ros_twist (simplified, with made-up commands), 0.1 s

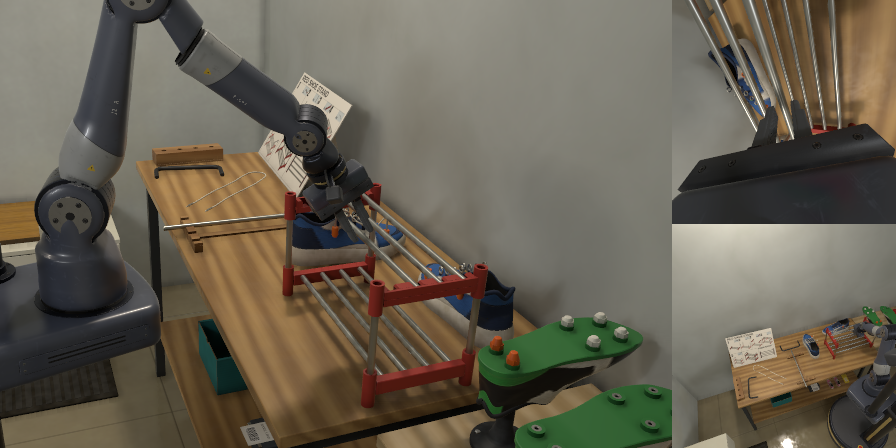R 501 -202 224, 48 -12 -87, -84 20 -50, 22. Base. Camera -290 -1157 765, 56 73 -39, 80 -59 5

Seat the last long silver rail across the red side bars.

twist: {linear: {x: 0.055, y: 0.214, z: 0.079}, angular: {x: -0.17, y: 0.09, z: 0.66}}
gripper: {position: 0.023}
cmd_vel: {linear: {x: 0.000, y: 0.000}, angular: {z: 0.00}}
